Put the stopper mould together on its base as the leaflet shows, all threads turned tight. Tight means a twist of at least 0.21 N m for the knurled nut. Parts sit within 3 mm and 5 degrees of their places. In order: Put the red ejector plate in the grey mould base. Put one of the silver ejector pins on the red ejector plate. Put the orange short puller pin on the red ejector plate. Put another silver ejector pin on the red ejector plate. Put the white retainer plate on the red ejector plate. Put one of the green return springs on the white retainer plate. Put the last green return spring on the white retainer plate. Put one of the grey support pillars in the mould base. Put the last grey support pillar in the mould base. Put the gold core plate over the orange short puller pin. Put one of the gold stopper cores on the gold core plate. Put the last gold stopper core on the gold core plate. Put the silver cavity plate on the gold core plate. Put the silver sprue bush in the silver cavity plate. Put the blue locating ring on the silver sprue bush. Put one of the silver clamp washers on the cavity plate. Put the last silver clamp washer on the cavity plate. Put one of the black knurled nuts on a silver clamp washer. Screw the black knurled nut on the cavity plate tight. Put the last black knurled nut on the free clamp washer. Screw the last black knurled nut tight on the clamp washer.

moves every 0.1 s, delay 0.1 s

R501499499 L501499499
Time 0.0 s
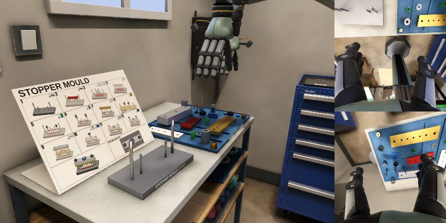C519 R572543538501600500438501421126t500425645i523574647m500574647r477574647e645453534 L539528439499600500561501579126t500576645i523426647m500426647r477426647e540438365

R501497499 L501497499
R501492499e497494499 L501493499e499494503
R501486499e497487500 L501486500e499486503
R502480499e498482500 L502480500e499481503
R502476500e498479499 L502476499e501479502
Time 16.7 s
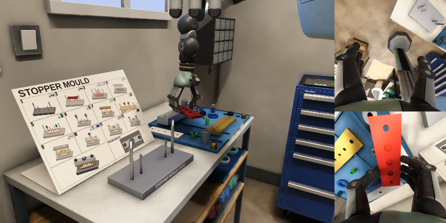C519 R517573486496600495414494450044t500468644i523530647m500530647r477530646e567462530 L511493347500600499516501599126t500576645i523426647m500426647r477426647e542407279

R492492476501482500500
R492492477501482500500
R492491477500482500500
R492491476500481500500e477494485
R492492476501481500500e477493484 Le500498502
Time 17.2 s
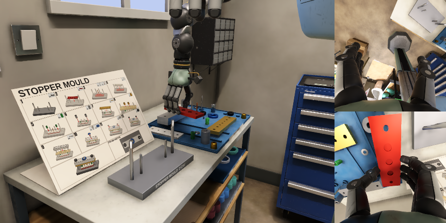C519 R512569473498600495436495423044t500468644i523530647m500530647r477530646e555460523 L510493347500600499516501599126t500576645i523426647m500426647r477426647e543407279

R492492477501482501500e479495484
R492491477500482500500e480495484
R493492477500482500500e481496484
R492491477500482501500e482494482
R492492477501482500500
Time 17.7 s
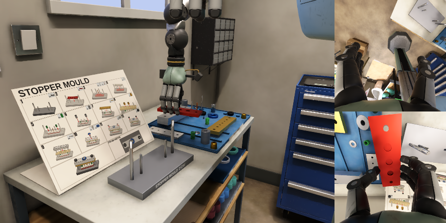C519 R507565460499600496467496406044t500468644i523530647m500530647r477530646e544457515 L510493346500600499516501599126t500576645i523426647m500426647r477426647e543407280

R492492477501482500500
R492491476500481500500
R493491477500481500500
R492491477500482500500
R492491477500482500500
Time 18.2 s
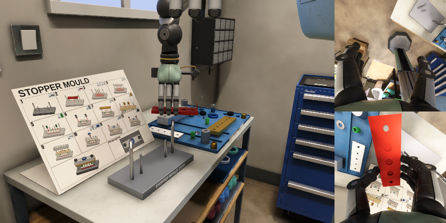C519 R502561448500600497503497400044t500468644i523530647m500530647r477530646e535454504 L510493346500600499516501599126t500576645i523426647m500426647r477426647e543407280

R492492477500482500500
R493492477500482500500
R493492477500482500500e487492477
R492491477500481500500e487491475
R492491478500481500500e489491477
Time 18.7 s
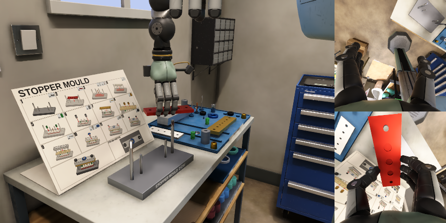C519 R497557435502600497537497407044t500468644i523530647m500530647r477530646e528450492 L510493346500600499516501599126t500576645i523426647m500426647r477426647e543406280

R493492477500482500500
R493493478500482500500
R492493478500482500500
R493502478499482500500
R493515478499482500500
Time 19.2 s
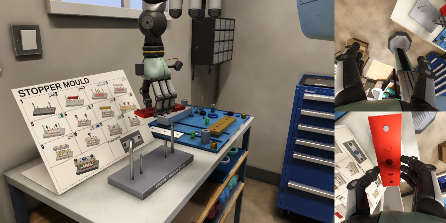C519 R491554422503600498567497426044t500468644i523530647m500530647r477530646e522448479 L510493346500600499516501599126t500576645i523426647m500426647r477426647e543407280

R494528482500485500500
R496537488500490501500
R499537495500495501500
R501528499
R502518501
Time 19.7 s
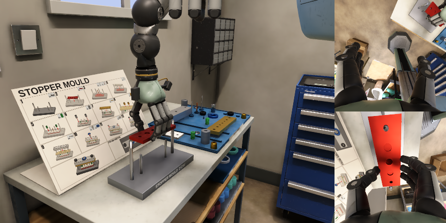C519 R488572415504600499581496441044t500468644i523530647m500530647r477530646e519460469 L510493346500600499516501599126t500576645i523426647m500426647r477426647e543407280

R502510501
R501505501500500500500
hold
hold
hold
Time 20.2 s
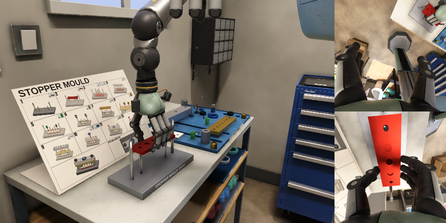C519 R488576415504600498581496441044t500468644i523530647m500530647r477530646e519462468 L510493346500600499516501599126t500576645i523426647m500426647r477426647e543407279

R502498501
hold
hold
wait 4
R501499502
hold
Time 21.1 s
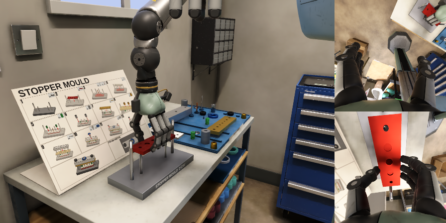C519 R488576415504600498581496441044t500468644i523530647m500530647r477530646e519462468 L510493346500600499516501599126t500576645i523426647m500426647r477426647e543407280

R502499502
Re500498498
hold
hold
hold
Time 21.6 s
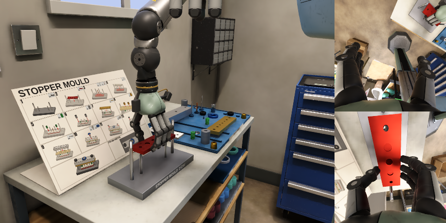C519 R489576415504600498581496441044t500468644i523530647m500530647r477530646e519461468 L510493346500600499516501599126t500576645i523426647m500426647r477426647e543406279

hold
hold
R501502503501499500500
R501507505
R501508504501499500500
R501507502
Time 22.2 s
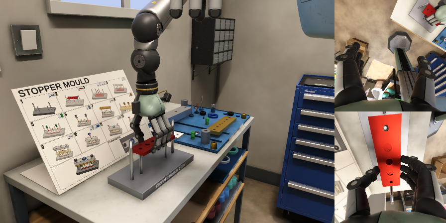C519 R489579416504600499581496442044t500468644i523530647m500530647r477530646e519463467 L510493346500600499516501599126t500576645i523426647m500426647r477426647e543406279

R501510501
R502515501
R502520501
R501522500
R501520501
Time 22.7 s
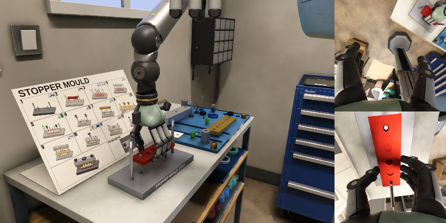C519 R489587416504600500582497442044t500468644i523530647m500530647r477530646e519470464 L510493346500600499516501599126t500576645i523426647m500426647r477426647e543406279

R502516501
R501510501500500500500
R501504500
hold
hold
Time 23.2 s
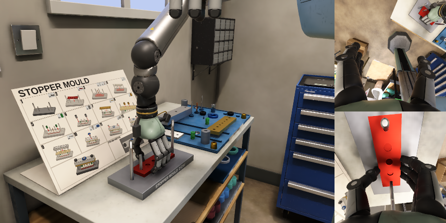C519 R488594416504600500582497442044t500468644i523530647m500530647r477530646e520474463 L510493346500600499516501599126t500576645i523426647m500426647r477426647e543406279

R501500501
hold
Rt500516496i500491498m500491498r500491498
Rt500506499i500497499m500497499r500497499
Rt500499500i500501500m500501500r500501500
R501500501
Rt500499500
Rt500499500i500501500m500501500r500501500
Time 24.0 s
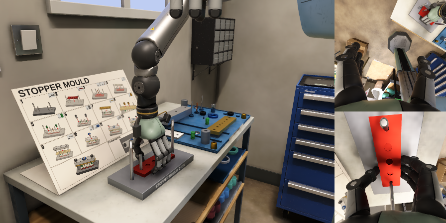C519 R489594416504600500582497442047t500466644i523532647m500531647r477531647e520474463 L510493346500600499516501599126t500576645i523426647m500426647r477426647e543406280

Rt500496500i500503500m500503500r500503500
Rt500492500i500507500m500507500r500507500
Rt500491501i500506500m500506500
Rt500491501r500504500
Rt500492501i500501500
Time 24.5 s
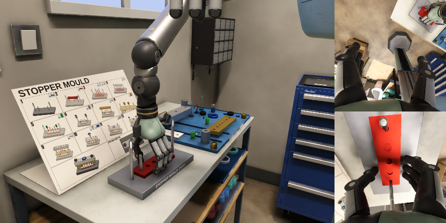C519 R489594416504600500582497442058t500462644i523538647m500538647r477538647e520474462 L511493346500600499516501599126t500576645i523426647m500426647r477426647e543406280

Rt500492501
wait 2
R500500502
R500497502
R501493502
R501490501t500501500
R501490501t500504500
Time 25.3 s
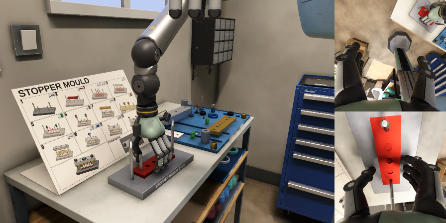C519 R488592417504600500582497442065t500455645i523538647m500538647r477538646e520472464 L510493346500600499516501599126t500576645i523426647m500426647r477426647e543406280

R502493500t500505500
R502496500
hold
R501499501
hold
hold
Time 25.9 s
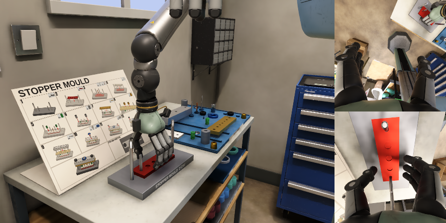C519 R488590416504600500582497442061t500460645i523538647m500538647r477538646e519471464 L510493346500600499516501599126t500576645i523426647m500426647r477426647e543406279

Ri500501500r500501500
Rt500495501i500509501m500505501r500509501
Rt500484503i500526501m500517503r500527501
Rt500474502i500543495m500528501r500543495
Rt500471499i500547487m500529499r500546487
Rt500480497i500534485m500520497r500534485
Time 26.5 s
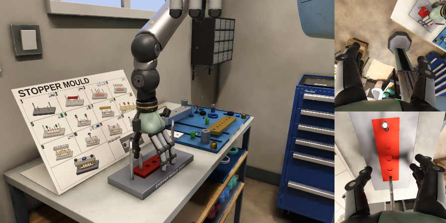C519 R488590416504600500582497442110t500437648i523580644m500565649r477579643e519471464 L510493346500600499516501599126t500576645i523426647m500426647r477426647e543406279

Rt500489497i500517490
Rt500494498i500511492m500503499r500509494
Rr500506495
R501498501t500502499i500505496m500499500r500505496
R501491501t500507500m500495500e499492500
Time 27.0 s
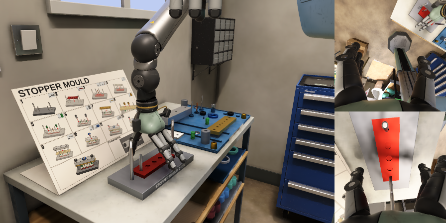C519 R488590416504600500582497442126t500426645i523601630m500574647r477600631e519471464 L510493346500600499516501599126t500576645i523426647m500426647r477426647e543406279

R502483502t500510500m500492500e499486504
R503471504t500510500m500490500e499479509
R503461507t500509500m500490500
R505455515t500507499m500490499
R509456523t500505499m500489499
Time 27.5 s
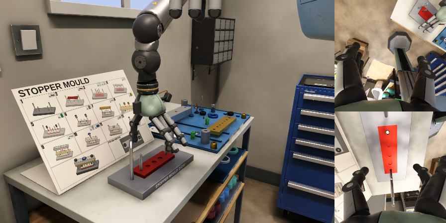C519 R490573420504600500582497442101t500440645i523602629m500558647r477602629e520458472 L510493346500600499516501599126t500576645i523426647m500426647r477426647e543407280

R512464533t500505500m500489500
R514473542499500499500t500506500m500489500
R516485547t500507500m500489500e518485542
R517494550t500508500m500489500e520490540
R517501550t500509500m500489500e521495537
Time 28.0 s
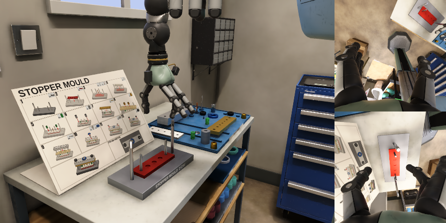C519 R497561442504600499582496442076t500448645i523602629m500542646r477602629e529447494 L510493346500600499516501599126t500576645i523426647m500426647r477426647e543406279

R517506550t500509500m500489500e523498536
R517507549t500509500m500488500e525503536
R517507549499500499500t500508500m500488500e529512538
R517507550t500508500m500488500e532513537
R517508550t500509500m500488500e534515534
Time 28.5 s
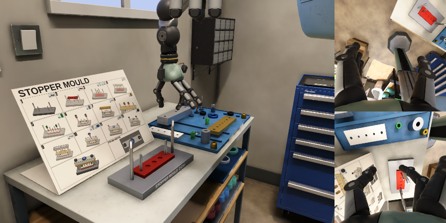C519 R507564469506600497582494442047t500460645i523602629m500524647r477602629e545450515 L510493346500600499516501599126t500576645i523426647m500426647r477426647e543406279

R517507549t500511500m500495500e534511530
R517507550500501500500t500512500m500495500e535510527
R516506550t500512500e535512523
R517507549t500513500e534510521
R518507549t500503499m500496499e533512518
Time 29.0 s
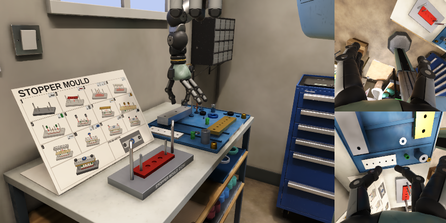C519 R516569497506600497581493442024t500475645i523602629m500517647r477602629e566456530 L511493347500600499516501599126t500576645i523426647m500426647r477426647e543407279

R517507549500500500500t500508497i500497503m500486495r500497503
R517507549t500503499i500501500m500501500r500501500
R517507548m500499500
R517507548500500499500t500509497i500499501m500491496r500498501
R517506548t500501501i500501499m500504501r500501499
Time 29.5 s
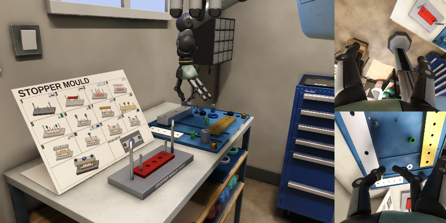C519 R525573524507600496581492442010t500482644i523602630m500509644r477601631e581460536 L511493347500600499516501599126t500576645i523426647m500426647r477426647e543407280

R515505543t500501500i500501499m500501500r500502498
R513505535t500498502m500509503r500503498
R510503526500500500500i500502498r500504496
R507501518r500502498
R504500510
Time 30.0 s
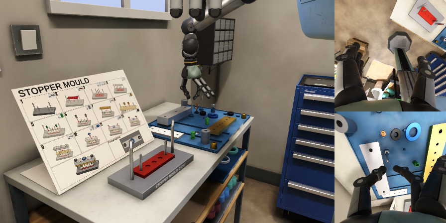C519 R532576542507600495581491442016t500482645i523601631m500515646r477602629e587461537 L511493347500600499516501599126t500576645i523426647m500426647r477426647e543407280

R503500505
hold
hold
hold
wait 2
R500498497
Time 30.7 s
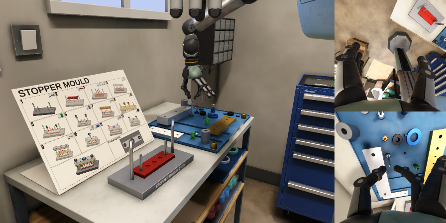C519 R532576543507600495581492442016t500482645i523601631m500516646r477602629e587461537 L511493347500600499516501599126t500576645i523426647m500426647r477426647e543407280

hold
hold
hold
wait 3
R501506499
R501512498
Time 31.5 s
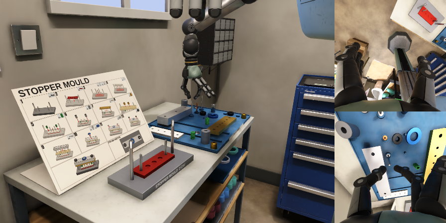C519 R532577543507600495581492442016t500482645i523601631m500516646r477602629e587462537 L511493347500600499516501599126t500576645i523426647m500426647r477426647e543406280

R501514498
R501514499500501500500
R500510499
R501505499
hold
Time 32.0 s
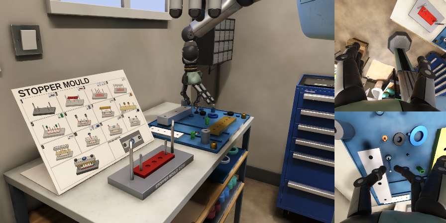C519 R532584543507600495581491442016t500482645i523601631m500516646r477602629e584464536 L510493347500600499516501599126t500576645i523426647m500426647r477426647e543407280

hold
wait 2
Rt500502500i500502498m500499500
Rt500505500m500496500
Rt500505500
Rt500505500i500502498m500496500
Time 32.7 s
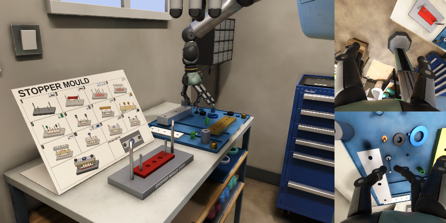C519 R532584543507600495581491442012t500485645i523601631m500514646r477602629e584464536 L510493347500600499516501599126t500576645i523426647m500426647r477426647e543407280

Rt500505500m500496500
Rt500505500m500496500
Rt500505500m500496500
Rt500501499i500502498m500498499
Ri500501499r500498502
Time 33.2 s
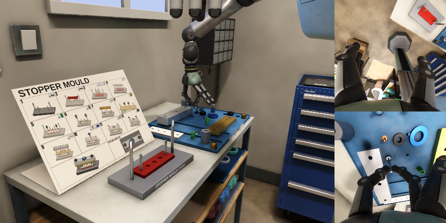C519 R532584543507600495581491442003t500490646i523600631m500510647r477602629e584464536 L511493347500600499516501599126t500576645i523426647m500426647r477426647e543406280

Rr500497503
Ri500501499
Ri500501499r500499501
hold
R501498499
R501492499
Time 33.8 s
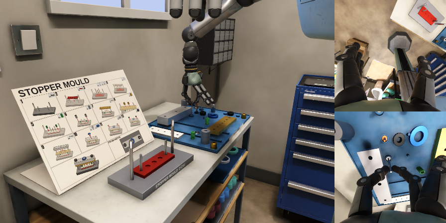C519 R532584543507600495581491442004t500489645i523598633m500510646r477600632e584464536 L511493347500600499516501599126t500576645i523426647m500426647r477426647e543407280

R500484499
R498475496
R496470490
R488472479501500501500
R480478467
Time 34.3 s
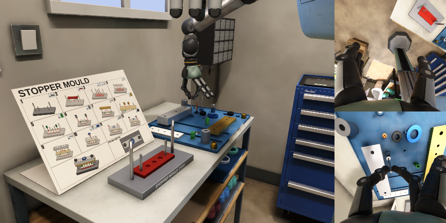C519 R530573540507600496581492441004t500489645i523598633m500510646r477600632e587460537 L511493347500600499516501599126t500576645i523426647m500426647r477426647e543406280

R475487459
R472494455501500501500
R471497453
R472497453500500501500e465498487
R473496453
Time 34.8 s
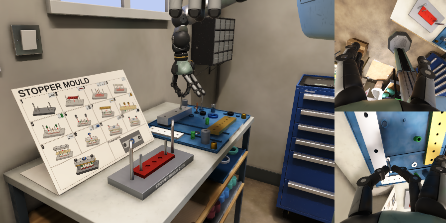C519 R515568517505600497581494441004t500489645i523598633m500510646r477600632e572460533 L510493347500600499516501599126t500576645i523426647m500426647r477426647e543406280

R474495452500499501500
R476496451
R476497451
R477497451499500500500
R479496451e463500473
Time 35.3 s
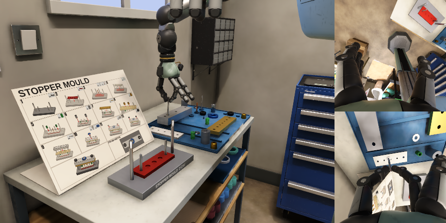C519 R500566491504600498581495442004t500489645i523598633m500510646r477600632e553461522 L511493347500600499516501599126t500576645i523426647m500426647r477426647e543406280

R481496450499500499500
R483496449498500498500
R486497449497500497500
R487496448497500497500
R491497447497500496500
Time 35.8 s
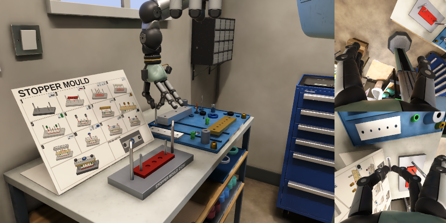C519 R489565463508600494581490442004t500489645i523598633m500510646r477600632e536462505 L510493346500600499516501599126t500576645i523426647m500426647r477426647e543406280

R493497446497500495500
R495496448496500495500
R496496446495500495500e478498459
R498498448496500494500e480493455
R497499450496499495500
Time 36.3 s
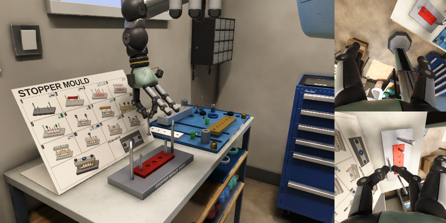C519 R485564434518598487579478443004t500489645i523598633m500510646r477600632e524463483 L510493346500600499516501599126t500576645i523426647m500426647r477426647e543406279

R498508459496500496500
R499518469497500496500
R500520482
R501518493499500500500
R502513500
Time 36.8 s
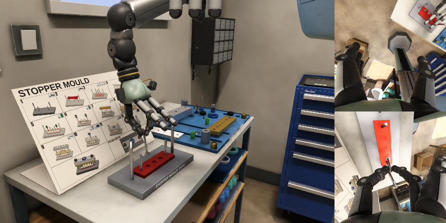C519 R484571416524596483578470445004t500489645i523598633m500510646r477600632e520470468 L510493346500600499516501599126t500576645i523426647m500426647r477426647e543406280

R502507501
R501502501
hold
hold
Rt500501500
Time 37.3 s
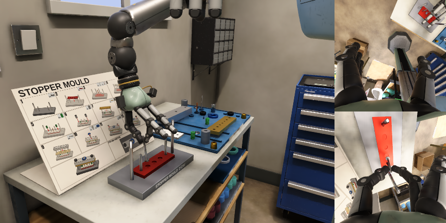C519 R484574416524595483578470445004t500489645i523598633m500510646r477600632e520471468 L510493346500600499516501599126t500576645i523426647m500426647r477426647e543407279

hold
hold
R502499502
R503499503
hold
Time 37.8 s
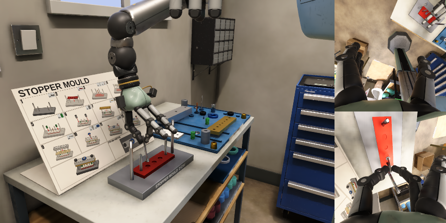C519 R484574416524596483578470445004t500489645i523598633m500510646r477600632e520471469 L510493346500600499516501599126t500576645i523426647m500426647r477426647e543407279

hold
hold
hold
hold
hold
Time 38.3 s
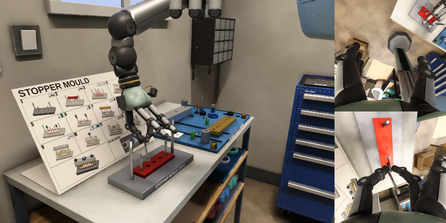C519 R484574416524596483578470445004t500489645i523598633m500510646r477600632e520471469 L510493346500600499516501599126t500576645i523426647m500426647r477426647e543407279

hold
hold
R502501501
R502502501
R502503501
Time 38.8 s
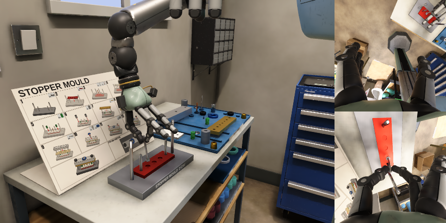C519 R484574416524595483578470445004t500489645i523598633m500510646r477600632e520471469 L510493346500600499516501599126t500576645i523426647m500426647r477426647e543407279

R502503501
R502503501
R502503501
R501503501
R501502501
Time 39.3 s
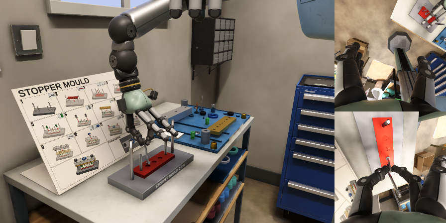C519 R484577416524595483578470445004t500489645i523598633m500510646r477600632e520473468 L510493346500600499516501599126t500576645i523426647m500426647r477426647e543407279

R502502501
hold
R501501502
R500501502
R500501502
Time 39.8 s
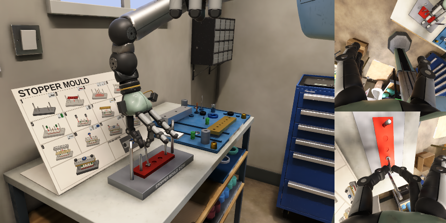C519 R484578416524596483578470445004t500489645i523598633m500510646r477600632e520473468 L510493346500600499516501599126t500576645i523426647m500426647r477426647e543407279

R501501502
R504501499503500504500
R507500497507500508500
R508499495509500510500
R508499495509500511500
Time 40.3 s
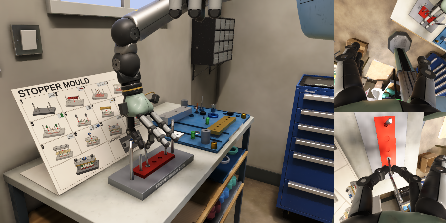C519 R485579416517598489580480443004t500489645i523598633m500510646r477600632e520472469 L510493346500600499516501599126t500576645i523426647m500426647r477426647e543407279

R507498496506500509500
R504498498503500505500
R502499500
R502500501501500501500
hold
